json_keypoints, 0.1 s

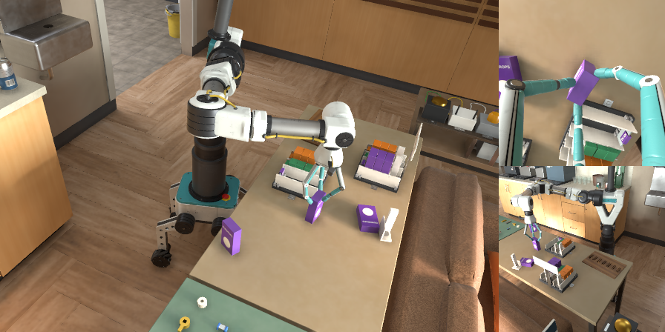R 424 -523 897, 1 -1 -100, -87 50 -1, 44, tips 0 -17 195, 32 10 199, -33 11 199. Base. Camera 211 -1506 1781, -1 78 -63, 99 8 8
{"arm": {"points": [423.6, -522.5, 1017.1, 452.1, -539.2, 897.4, 396.7, -507.5, 896.8], "thumb": [0.0, -17.4, 195.1], "index": [31.6, 10.5, 198.6], "middle": [-32.7, 10.6, 198.6]}, "base": [0.0, 0.0, 0.000]}

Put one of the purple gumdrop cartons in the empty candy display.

{"arm": {"points": [422.0, -517.8, 1036.7, 444.1, -531.3, 917.0, 401.3, -507.1, 916.5], "thumb": [0.0, -14.5, 194.2], "index": [5.4, 3.7, 192.3], "middle": [-5.7, 3.7, 191.7]}, "base": [0.0, -0.2, 0.000]}
